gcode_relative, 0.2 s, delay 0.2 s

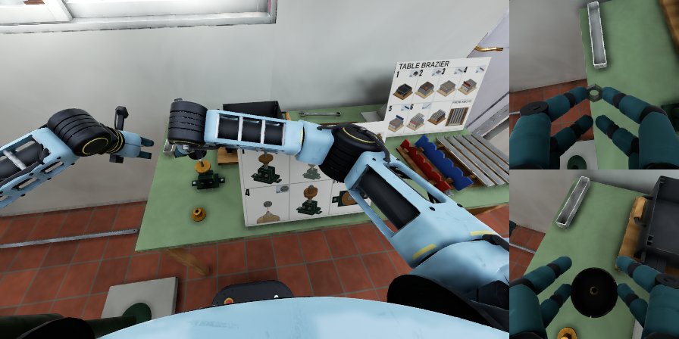R 523 132 994, 59 22 -77, 35 -94 0, 48, tips 19 -32 131, 19 32 131, -19 35 131, -19 -35 131. L 543 306 968, 58 8 -81, -12 -98 -18, 13, tips 19 15 130, 19 -15 131, -19 -9 129, -19 9 129. Base. Camera 126 -7 1374, 60 -6 -80, -10 -99 0

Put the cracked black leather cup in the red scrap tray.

T1 G91 G1 X-1.6 Y-17.0 Z46.5 A0.2 B-0.7 C-0.2 S48.9
T1 M100 (middle) 0.0 -1.3 -0.2
T1 M100 (ring) 0.0 1.1 -0.4
T2 G91 G1 X0.0 Y0.0 Z0.0 A0.0 B0.0 C0.0 S0.0
